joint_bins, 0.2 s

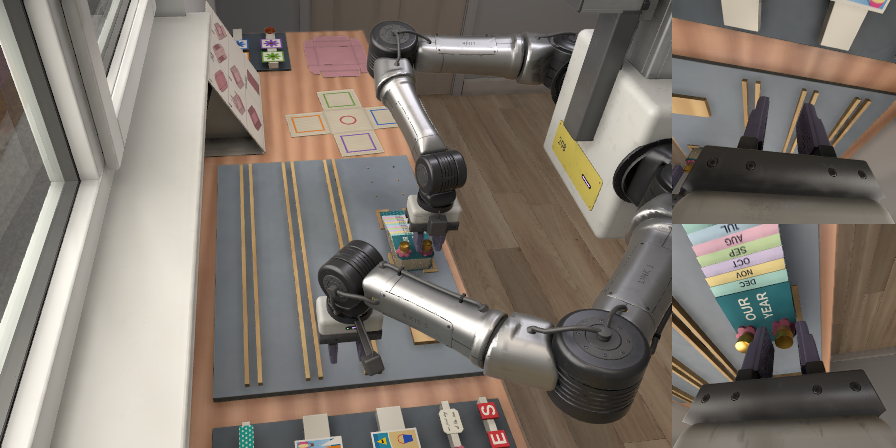R joints 92 11 -105 115 -94 76 -166, 363 38 79, 1 0 -100, -100 -2 -1, 29. L joints 91 52 -97 95 90 -83 -45, 553 318 115, 0 0 -100, 100 5 0, 35. Torso joints 308. Base. Camera 638 891 894, -8 -74 -66, -100 8 3

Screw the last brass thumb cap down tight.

128 128 128 128 128 128 127 32 128 128 128 128 128 128 128 94 128 128 128 128
